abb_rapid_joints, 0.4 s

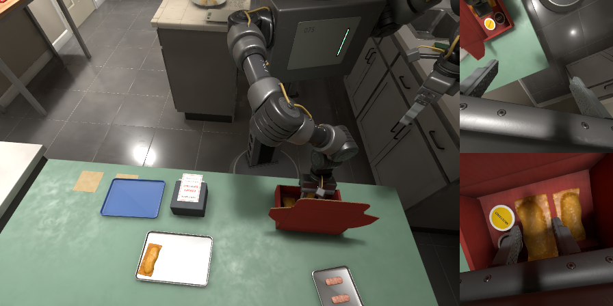R joints 89 6 -119 97 -67 -23 18, 534 -98 69, 33 -10 -94, -30 -96 0, 48. L joints 146 14 -127 112 -51 43 -139, 453 130 424, 0 0 -100, -57 82 0, 110. Torso joints 853. Base. Camera 807 -470 866, -57 14 -81, 21 98 2
T_ROB_R: MoveAbsJ [89.0,5.9,-118.9,96.5,-67.4,-23.2,18.4], vmax, fine, tool0;
T_ROB_R: g_MoveTo 48.2;
T_ROB_L: MoveAbsJ [145.8,13.6,-126.8,111.7,-50.5,42.9,-139.5], vmax, fine, tool0;
T_ROB_L: g_MoveTo 110.0;
Set_torso [852.5];
Set_base [0.0,0.0,0.0];

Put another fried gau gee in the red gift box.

T_ROB_R: MoveAbsJ [84.1,5.4,-121.0,91.6,-63.4,-26.1,14.0], vmax, fine, tool0;
T_ROB_R: g_MoveTo 47.0;
